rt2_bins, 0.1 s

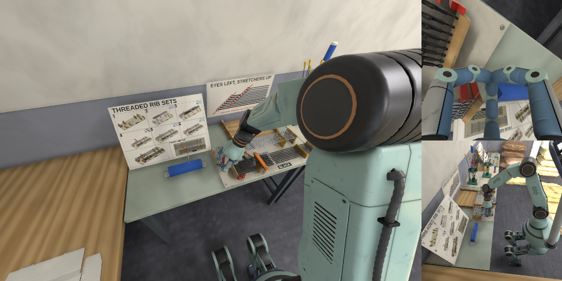R 416 21 47, -3 41 -91, 0 91 41, 0, tips 0 -7 133, 6 4 134, -6 4 133. Base. Head -18 45. Camera 86 185 586, 67 -22 -71, -31 -95 0

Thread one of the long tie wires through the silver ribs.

0 130 128 128 128 128 128 254 128 128 128 128 128 128 128 128 128 128 128 128 128 128
